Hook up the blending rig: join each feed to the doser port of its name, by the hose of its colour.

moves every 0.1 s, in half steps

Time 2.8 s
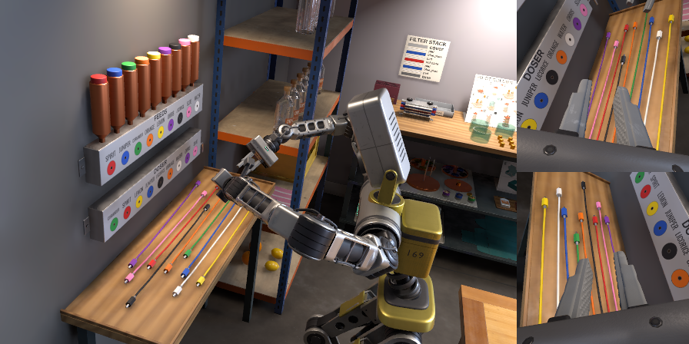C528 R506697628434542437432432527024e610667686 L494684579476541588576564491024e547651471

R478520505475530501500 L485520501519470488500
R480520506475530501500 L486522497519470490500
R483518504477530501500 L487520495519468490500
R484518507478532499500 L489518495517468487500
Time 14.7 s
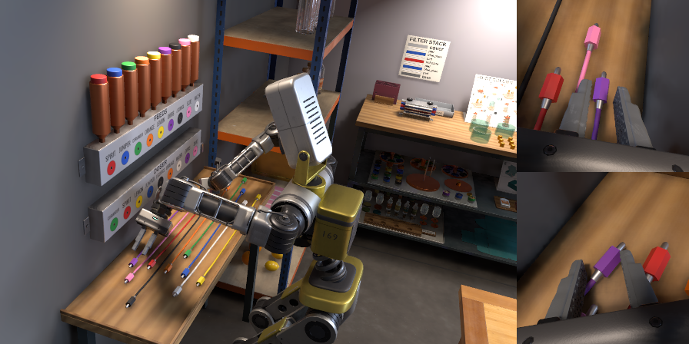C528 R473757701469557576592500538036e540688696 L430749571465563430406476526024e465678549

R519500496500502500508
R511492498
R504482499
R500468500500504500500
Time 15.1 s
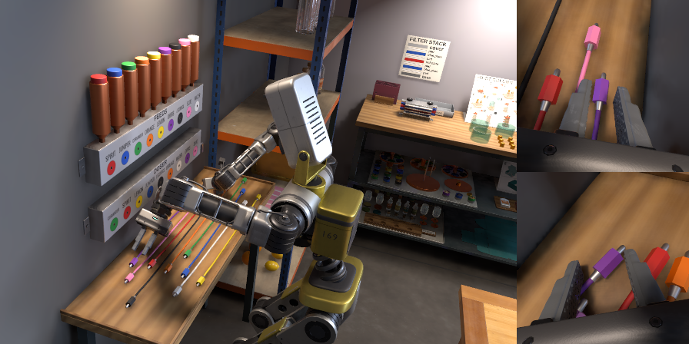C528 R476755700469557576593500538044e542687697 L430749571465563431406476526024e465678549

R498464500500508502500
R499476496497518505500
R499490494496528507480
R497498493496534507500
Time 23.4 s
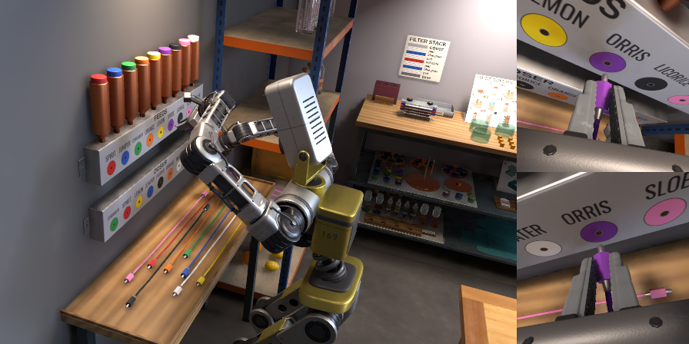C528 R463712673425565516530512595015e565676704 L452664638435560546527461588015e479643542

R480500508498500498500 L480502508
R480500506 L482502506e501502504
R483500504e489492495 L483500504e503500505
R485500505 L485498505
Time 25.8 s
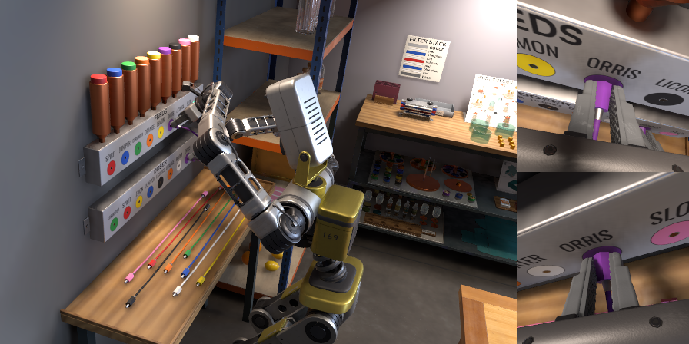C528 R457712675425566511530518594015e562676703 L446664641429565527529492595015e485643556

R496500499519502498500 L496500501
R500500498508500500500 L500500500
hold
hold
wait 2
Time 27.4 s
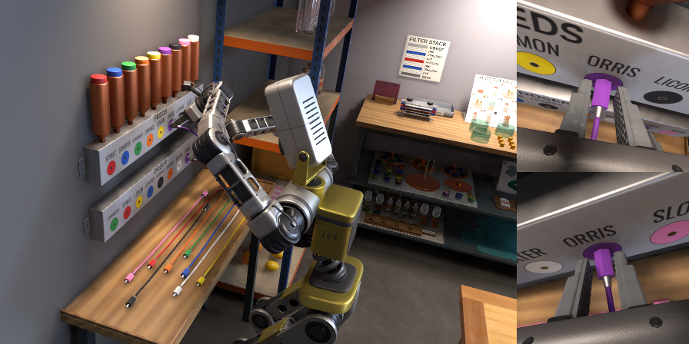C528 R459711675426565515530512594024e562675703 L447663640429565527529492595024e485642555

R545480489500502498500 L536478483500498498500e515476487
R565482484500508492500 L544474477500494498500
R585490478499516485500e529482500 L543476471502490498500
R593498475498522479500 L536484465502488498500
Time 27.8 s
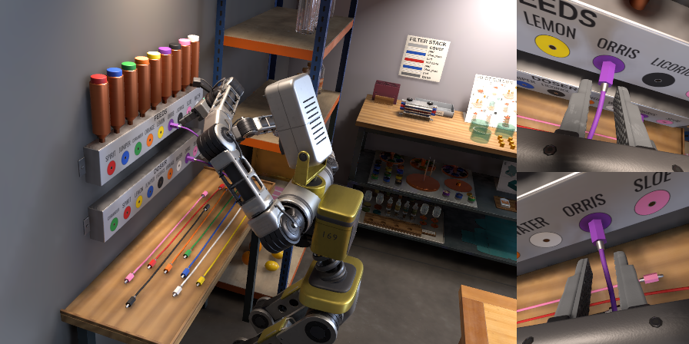C528 R472707671430569519536511592024e568673704 L456658636429566525525491596024e488637552

R589500477499526475500 L527488461503488497500
R578502480499530475500 L519496461501486496500
R569502482499532475500 L511500461501486496500
R563500483499532475500 L508504465500488498500
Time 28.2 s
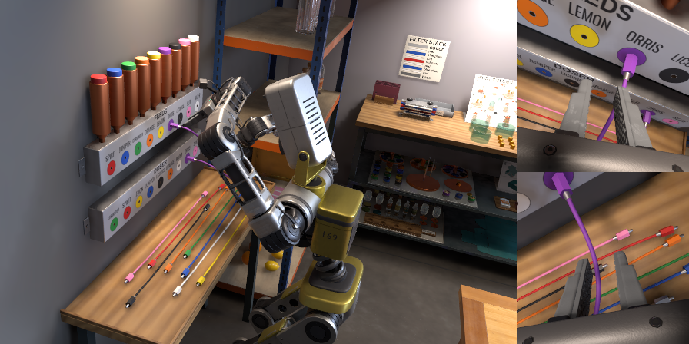C528 R489708667448580531556504583024e567668702 L460657627428567519515489598024e489635547

R559498482499532475500 L506508464500488498500
R557496482501532476500e469460481 L504512464500486498500
R557496484501534478500e470460477 L501514466503486497500
R555496481502534480500e472464478 L501516466503488497500
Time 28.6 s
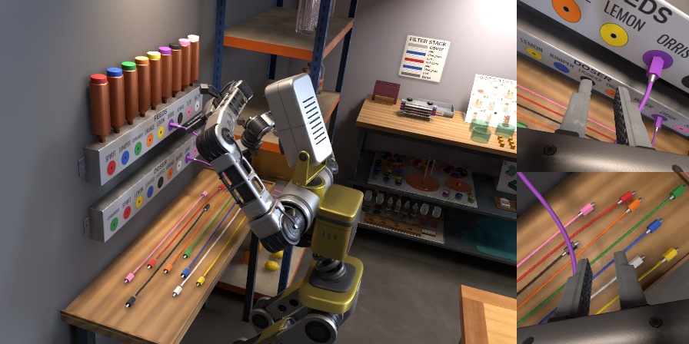C528 R502707663471586541574493567024e561661698 L461659620427568513506488599024e488634543

R556494479504534482500e475456472 L499518465500488498500
R556494478505536485500e483442466 L498520463498486498500
R557492476505536485500e489434457 L498524463500484498500
R555494475507536485500e494432452 L498528465500484498500
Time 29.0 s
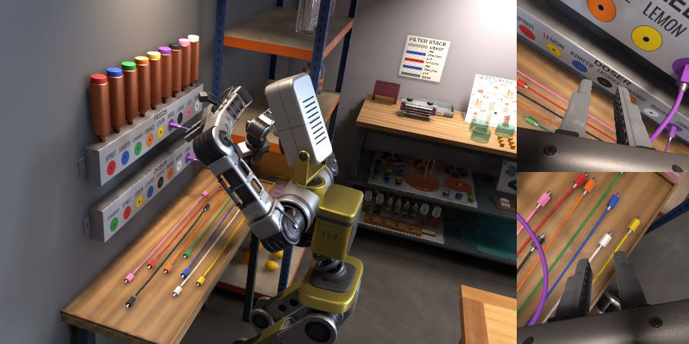C528 R514706658493587549587481545024e557649691 L461664612428569505495487599024e487634539

R553494475509536488500e496432444 L496528464500486498500
R551494472510536490500e492442445 L496528464500486498500
R552496470512534490500e482458451 L496532464500484498500
R549502472513534488500e475470456 L495534466498484498500e499498485
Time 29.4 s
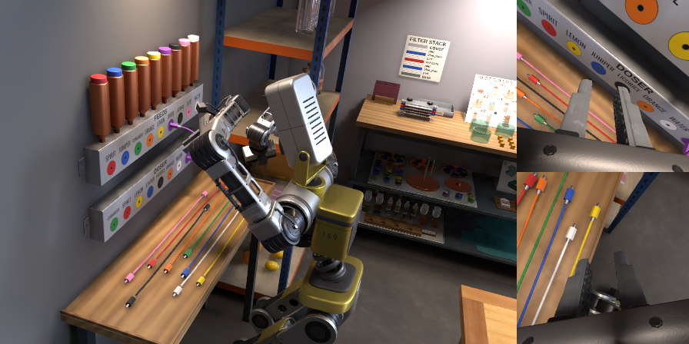C528 R526704652514582555594472519024e555637680 L460670604428570498484487598024e485635535

R547506473515534489500 L494536464498484498500e510490484
R542510476514534491500 L494536464500482498500e509490486
R540514478516534491500 L494538464500482498500
R536522483519532490500 L494540464498482500500
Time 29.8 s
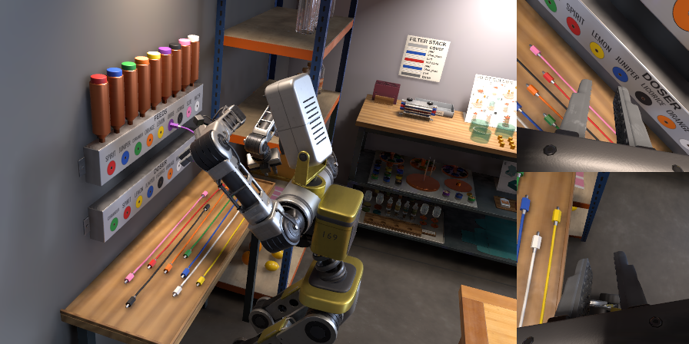C528 R535706647534574558593464491024e548633671 L458678596430570488471487595024e486634532

R534532487519532490500 L492544461498480500500
R532542495521532490500 L491548459498478498500
R528552504522530493500e443528481 L489554457498478498500e499500496
R521564517523528497500e441536487 L488562452496474499500e506494499
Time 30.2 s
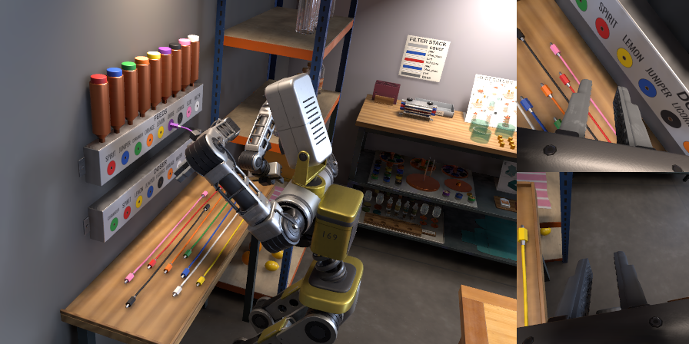C528 R542715646553562558585462464024e537635664 L456689587433571477457489589024e484636530

R513576534524524503500e444544494 L487570446496470499500e493506505
R498580549524518513500e452556514 L486576444494466499500
R481576557523510524500e468562536 L484576443494466499500
R469564559520502531500e485560548 L486570450494470499500
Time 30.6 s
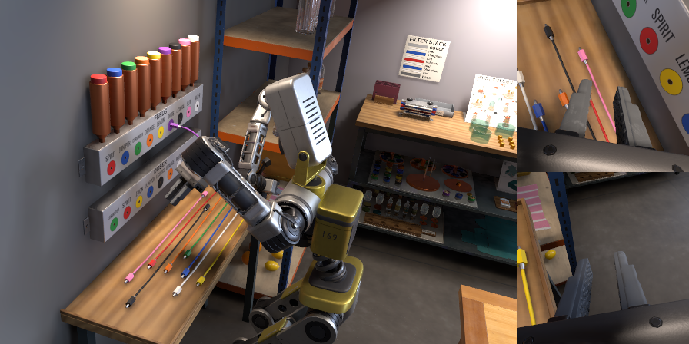C528 R542732655557556561581477446024e526647667 L453705575442570459437492577024e481639531

R461552555517494534500e496548544 L488562454496474499500
R452540551515490534500e499528524 L488556461496476499500
R447532546513488534500e500518516 L489552465496478499500
R442526542513486536500e502520519 L489548467496480499500
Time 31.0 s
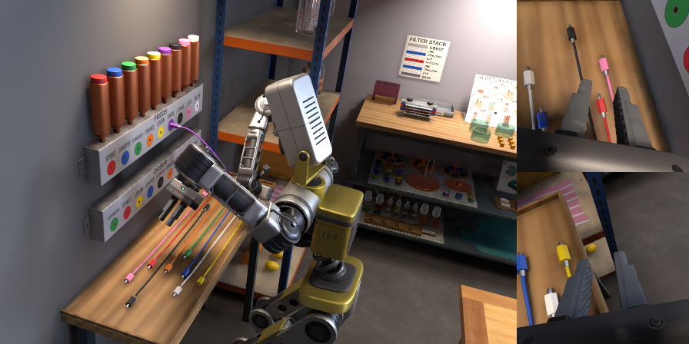C528 R532741666539560570586504449024e526655673 L450717566451569447423495564024e476645532

R436524541513484536500e503526523 L488548469496480499500
R428522539513484536500e499520514 L486548468496480499500e474542498
R420518540511484533500e499524514 L483550467496478499500
R411514540512484531500e500528518 L481552467496478499500
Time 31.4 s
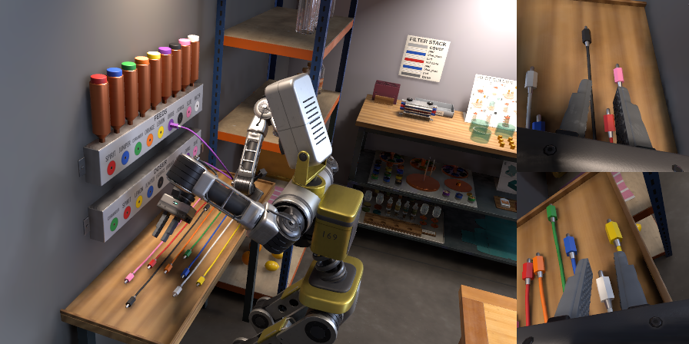C528 R517746675515560579587531461024e526660677 L447728559460567438414497551024e471653532

R405512541510484529500e502532521 L480552469494480499500
R399508539509486523500e500536518 L477552472496480499500
R396504536506490518500e500540518 L473550476496482499500
R395502530502492511500e496534509 L465548480496484499500
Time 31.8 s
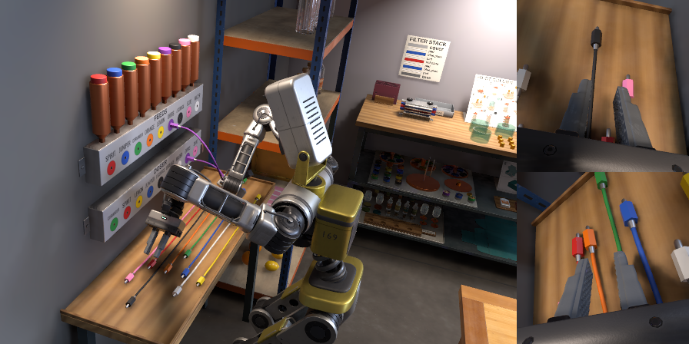C528 R496748684497555583583548471024e526668681 L442739553471565430407499538024e467661534

R397502520499496506500e487536501 L456546488498486500500
R411504497e476530487 L452538496498490500500
R435506469 L454524506500494500500
R458504458 L463514508e492532507
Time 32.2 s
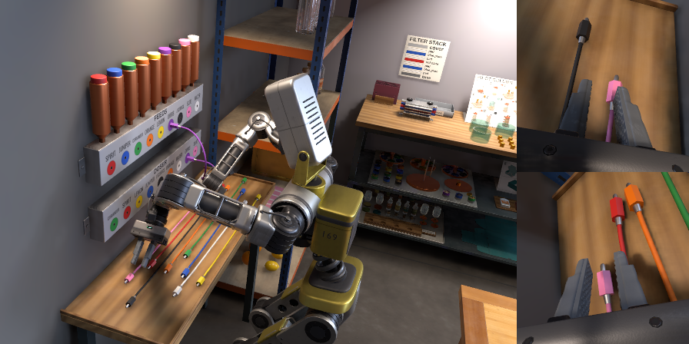C528 R477749684495555583582550472024e520674678 L433747552478564427405501530024e464670537

R476502468 L476506507e492528498
R490502481 L487504503
hold
R498500498
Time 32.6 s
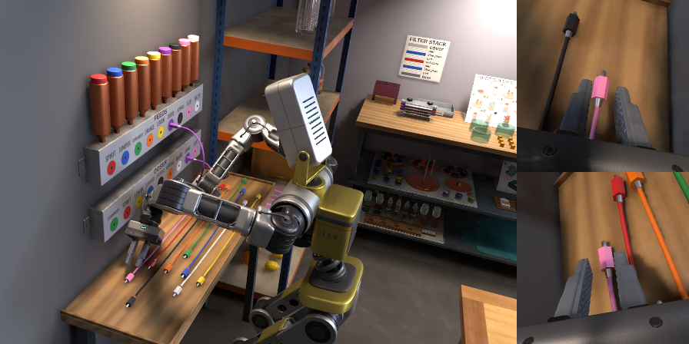C528 R474749679494555583582550472024e517675675 L429748553477564427405500530024e463673537

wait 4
R500500502
hold
hold
hold
R499500504498500498500 L498502500
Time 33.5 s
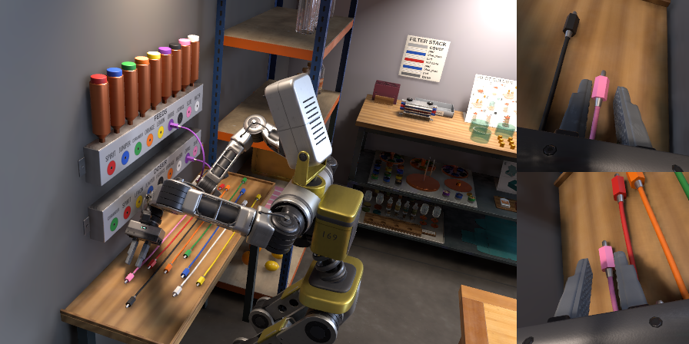C528 R474749679494555583582550472024e517675675 L429748553477564427405500530024e463673537

R499502506497500493500 L497504497
R498506510495500487500 L498508491
R497510514490500479500 L497512487
R498512520488500473500 L494516482
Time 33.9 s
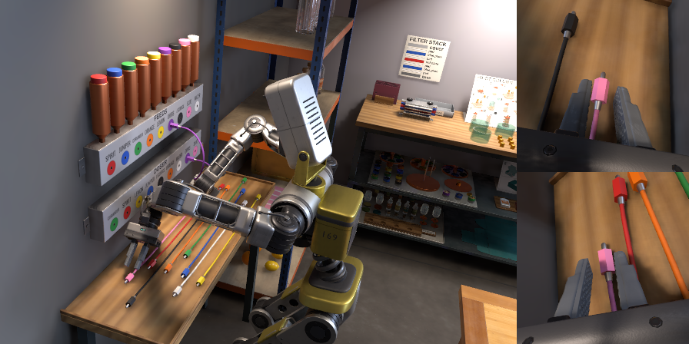C528 R474751681500559581586541470024e518676676 L429750551477564427405500530024e463674536

R497514522486500468500 L492518482500502500500e496514481
R496516518487500466500 L495520485e494522480
R495518511487500466500 L498522491e494526489
R496518507490500469500 L499520496
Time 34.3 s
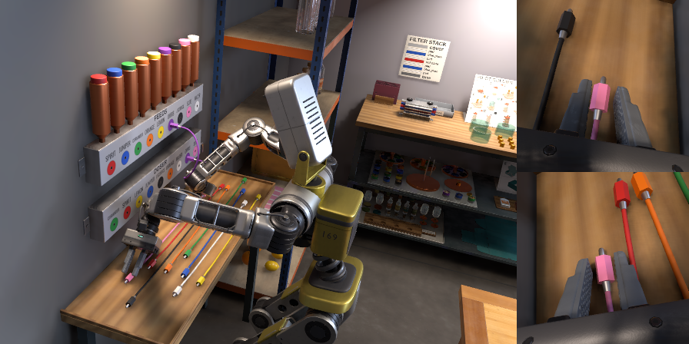C528 R473754685515565575593516468024e517679675 L427754548477564427405500531024e462678533

R495516503491500476500 L498516498
R496510501494500482500 L500512500
R498506500496500489500 L500508500
hold
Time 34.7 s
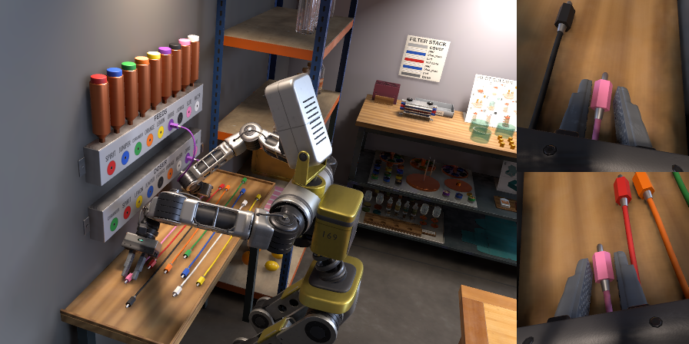C528 R472757686524565572595501467024e514683672 L427757548477564427405500531024e462680533

R500500500498500498500
R500498500498500498476 L500500500500500500476
hold
hold
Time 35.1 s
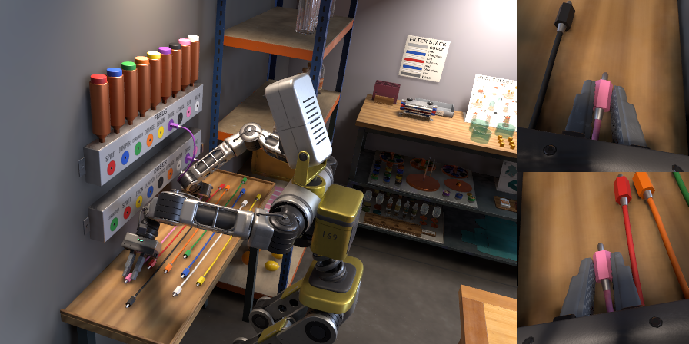C528 R472757686524565572595501468017e514683672 L427757548477564427405500531017e462680533

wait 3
R500496500502500502500 L500498502
R500494500503500507500 L500494502
R502492498503502513500 L500488500
R504488499505502522500 L500484500
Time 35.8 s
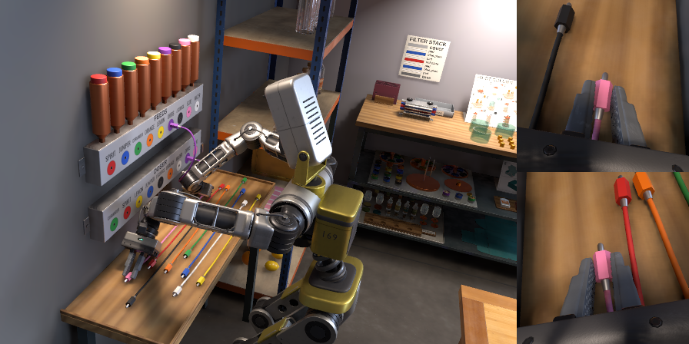C528 R472756686521565573594506467017e515682673 L427756548477564427405500531017e462680533

R505484497510500529500 L500480500
R505482497511500533500e515472514 L502476500
R507480497513500536500 L502474500
R511480496511502535500 L504470501502502500500
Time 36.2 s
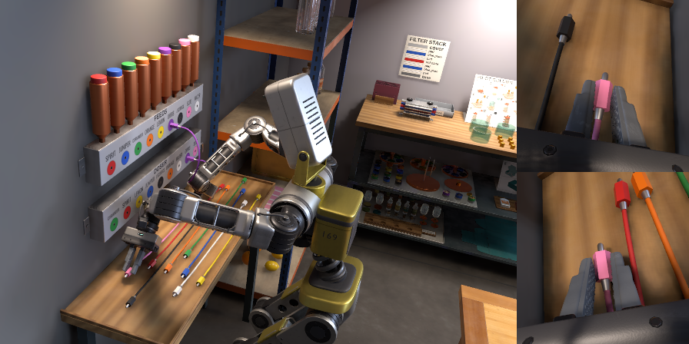C528 R474752685505562578590531469017e518677676 L427751548476564427405500531017e462677531

R522482495511502535500 L516458500503506503500
R535482491510502531500 L529444496505510507500
R554488485506500520500 L544430497508518510500e518438455
R570494481502502509500 L553420503510524510500e525430450
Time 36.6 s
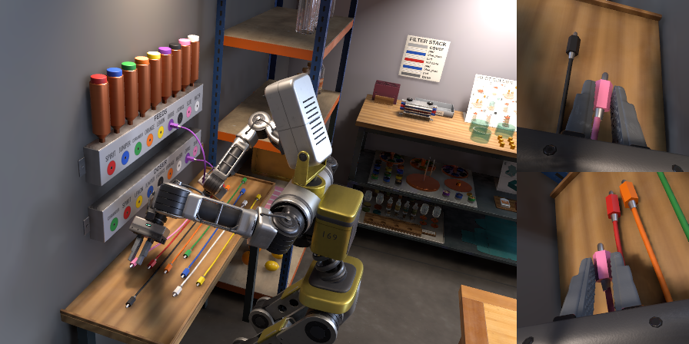C528 R481749683493556582581552472017e522673680 L433739548467566433408494539017e465667524

R583498475 L556416514512526509500e529436453
R588500472495504495500 L556416525515526507500e531444460
R590500471490504488500 L554416534516526503500e531448470
R590496471487506483500 L552418544516526501500
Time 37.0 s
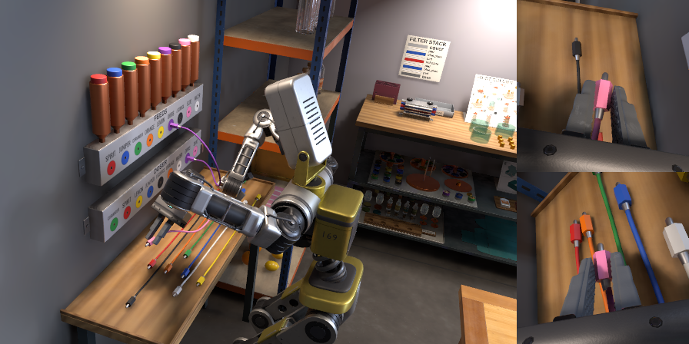C528 R500748677496559581581549468017e527672684 L445721553451570448418484555017e471654515

R585492469485506476500 L548424553516526501500
R576490472482506471500e523488515 L547430557515524499500e527460500
R566488478478506469500e527486516 L542436558513522499500e537448510
R558486480476504468500 L538440560513522499500e536450514
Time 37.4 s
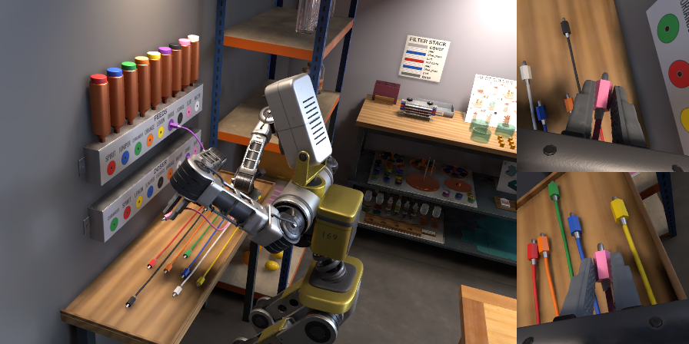C528 R516746671511568572587528460017e532670688 L455705565443575466430477567017e478644515

R551484484476502468500 L538444562513520497500e526466514
R544482487478502471500 L536448559511520496500e517476514
R539480490476500470500 L534452559511520498500e515480518
R536478494475496472500 L534452561511520498500e514480519
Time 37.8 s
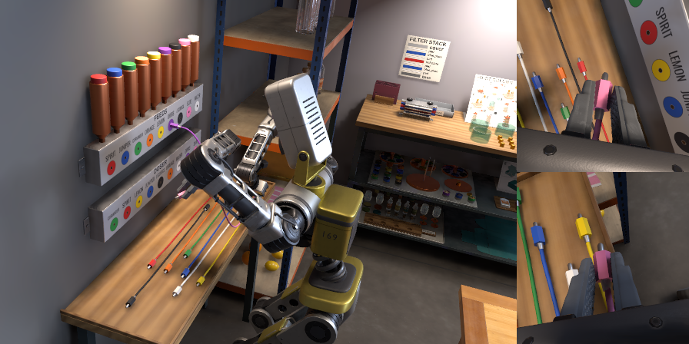C528 R526742668528576559590500457017e540668693 L463694578440578482440472575017e483638518

R533478499475492474500 L533452563511518496500e513482523
R530476504475490474500 L533452565511518496500e515484526
R525474509475486476500 L532454567509518498500e514486530
R522474513474482480500 L532454567509520498500e514486532
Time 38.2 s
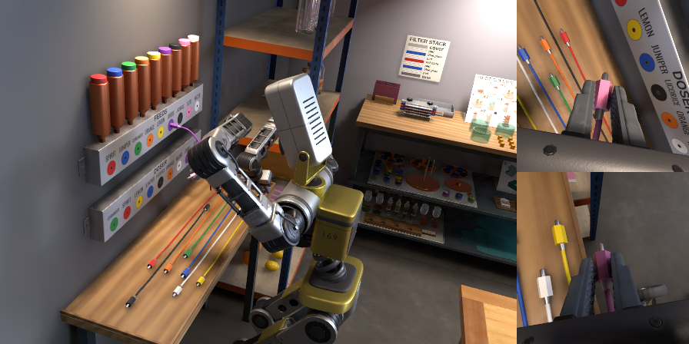C528 R533737669539579547591475467017e551668698 L471683592441580496450468580017e486634524

R517472518475478482500 L531456566509520498500e513486534
R509472523477476485500 L531458566509518498500e513488536
R504470528480472489500 L530460568508518500500e514490538
R500468529481470494500 L530462570508518500500e516492538
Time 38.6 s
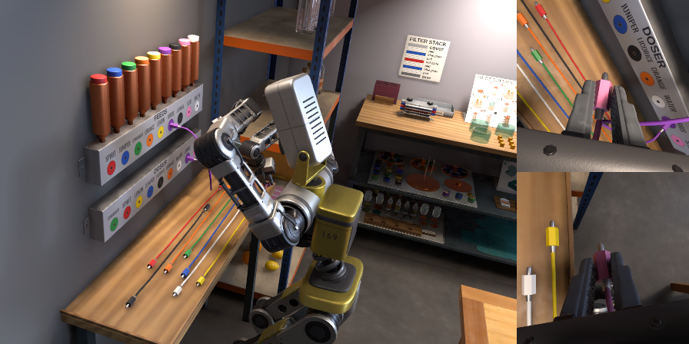C528 R535731673540583539592461489017e563668701 L478674606442581509461463585017e489631532

R494466527482466496500 L528464568508516500500e516492540
R488466528486464499500 L526468567508516500500e514494540
R484466527489464504500 L524472569508518502500e513496542
R478466524490464506500 L521476570507516504500e515500542
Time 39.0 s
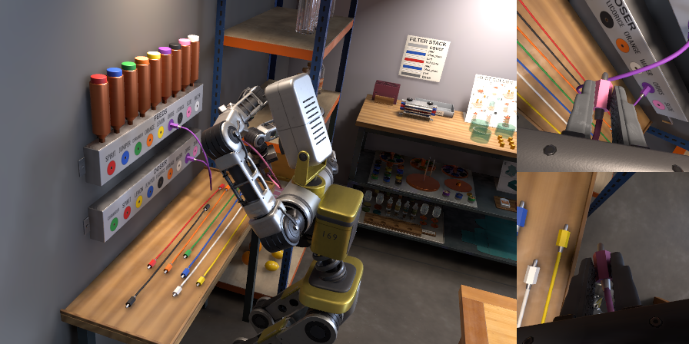C528 R533724679530587539591461517017e573670703 L484667621444580520472459587017e492630541

R473470521494464509500 L520480568507516504500e511506543
R469474518496464509500 L518484565509516504500e505510542
R464478517498464510500 L514486565509514504500
R460482516499464512500 L515490563509514506500
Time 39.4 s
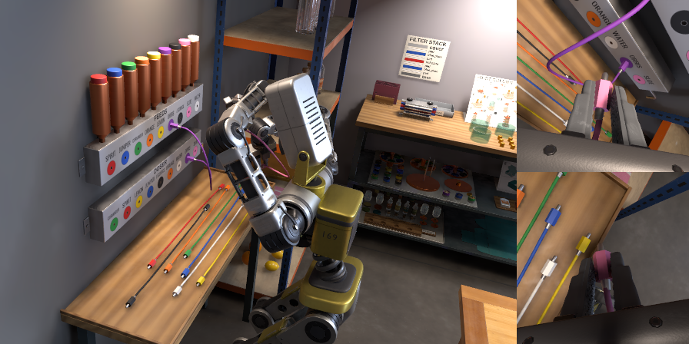C528 R527718683513590541585468542017e578670703 L488663635445577531483453587017e495632551

R456488513501466515500 L513494560508514508500
R454490512500466516500 L510496557508512508500
R451494510502466519500 L506498555508512508500
R449496509502468521500 L503500554508512510500
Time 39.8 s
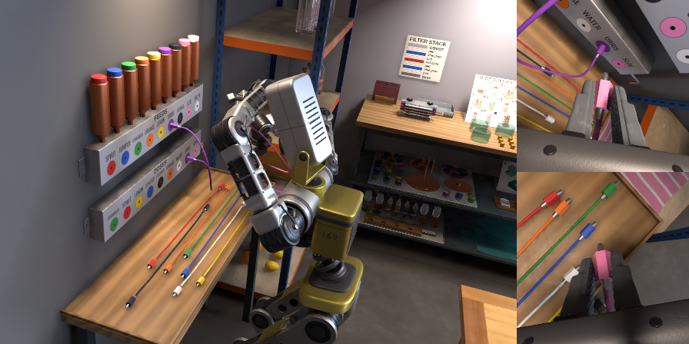C528 R517715686491590543574478563017e580672704 L490662648444572541495447585017e497633558

R447498507502470521500 L499502549508512510500e510506521
R445498506501470523500 L494504546508512510500e507506516
R446498504501470525500 L489506541510510510500
R446498503500472527500 L484506535510510510500
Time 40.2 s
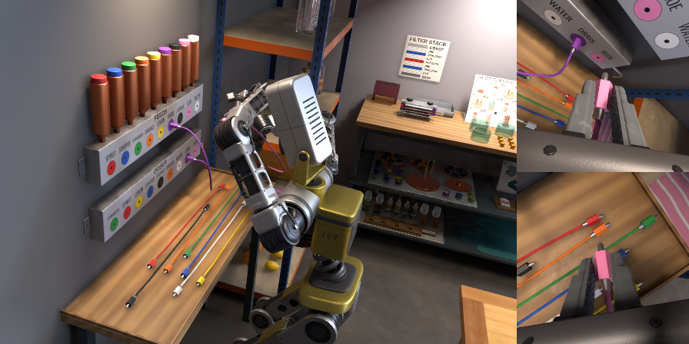C528 R505715688467586539561488578017e584676704 L489663658442565550506442581017e498635562

R445496498498474528500 L481508533508510510500
R444496496496474528500 L475506529506508510500
R441494497496476530500 L467506528506508511500
R439494499496476530500 L458506525506508511500
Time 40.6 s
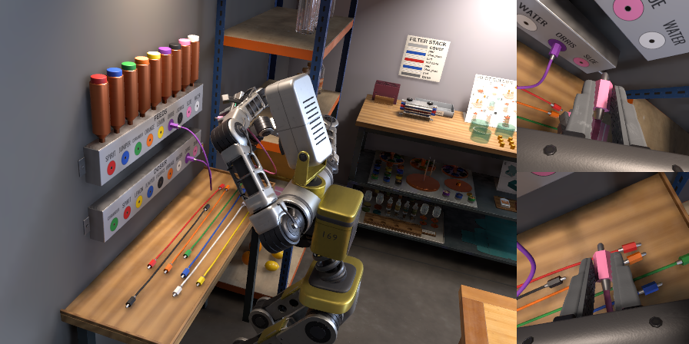C528 R493714687443577529546501589017e587680704 L483665665441557557516439578017e496638564

R431494499496478530500 L447504525504506511500
R424494502496480528500e487496501 L437504527504504511500e488516510
R425494508496486520500e471484502 L435504527
R434494512497492512500 L440500520501502504500
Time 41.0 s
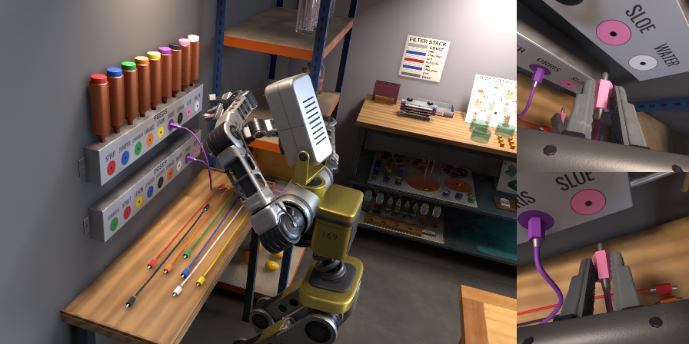C528 R477713688426565517532511594017e585680705 L471665671439552560523439576017e493642566

R455500511 L456500513
R474500507 L474500509
R489498504 L489500504
R496498501
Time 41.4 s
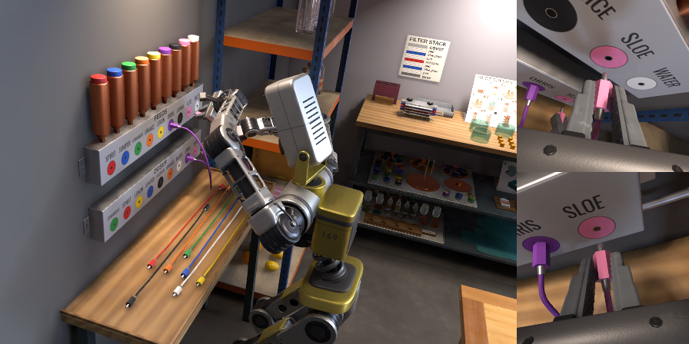C528 R470713690425564516530512594017e580678705 L464666673439551561524439575017e491645568

hold
hold
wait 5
R494500501500498500500 L495498503
R487500503 L489498506
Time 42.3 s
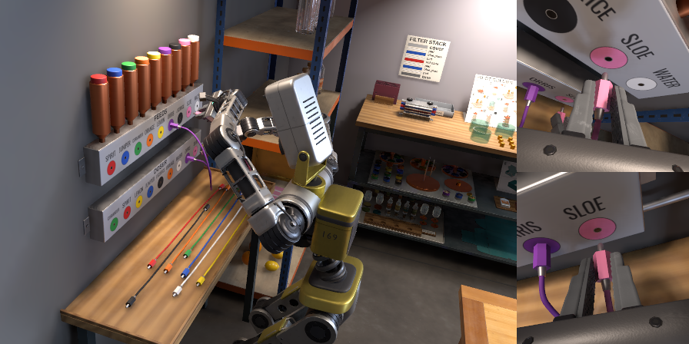C528 R469712690425564515530512595017e579678705 L464665673439551561524439575017e491645568

R482500506500498500500 L482500506
R480500506500498498500 L478500505502502500500
R478502505500498498500 L478500505
R480502506 L481500504
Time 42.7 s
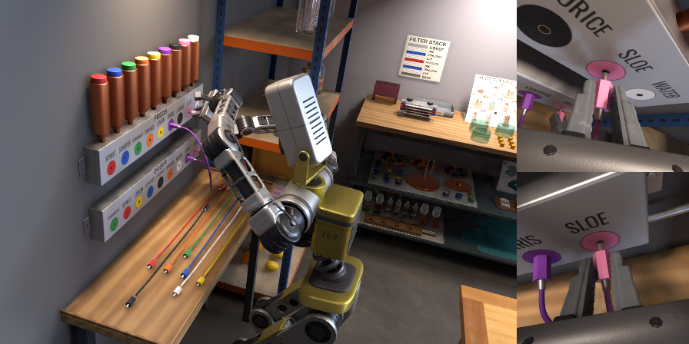C528 R465713691425565514529512595017e575677705 L459665674439550562525438575017e490647569

R485500505 L485500505
R485498505 L484500507
R485500505 L482500506
hold
